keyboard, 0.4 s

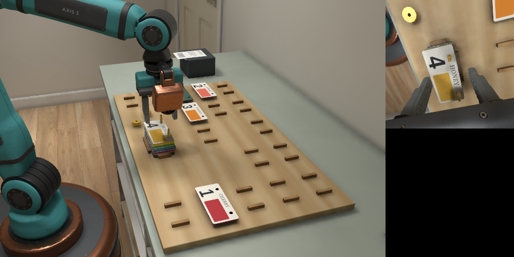R -85 469 903, 0 100 0, 95 0 30, 62. Camera 565, 0 49 87, 100 0 0

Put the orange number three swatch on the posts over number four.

> d41 f8 w77
